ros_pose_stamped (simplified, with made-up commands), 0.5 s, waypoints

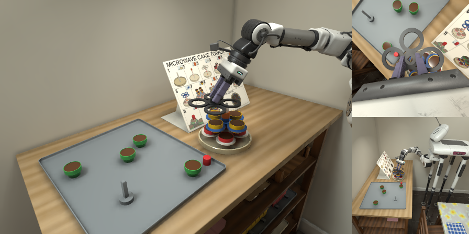R 632 79 198, 28 42 -86, 83 -56 0, 27. Base. Camera 179 615 482, 69 -56 -46, -65 -76 -4
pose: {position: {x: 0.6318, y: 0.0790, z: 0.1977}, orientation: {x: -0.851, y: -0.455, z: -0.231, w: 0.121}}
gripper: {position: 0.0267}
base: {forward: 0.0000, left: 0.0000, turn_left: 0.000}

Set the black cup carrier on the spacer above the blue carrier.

pose: {position: {x: 0.6340, y: 0.0105, z: 0.1935}, orientation: {x: -0.853, y: -0.452, z: -0.232, w: 0.120}}
gripper: {position: 0.0197}
base: {forward: -0.0001, left: -0.0001, turn_left: 0.000}
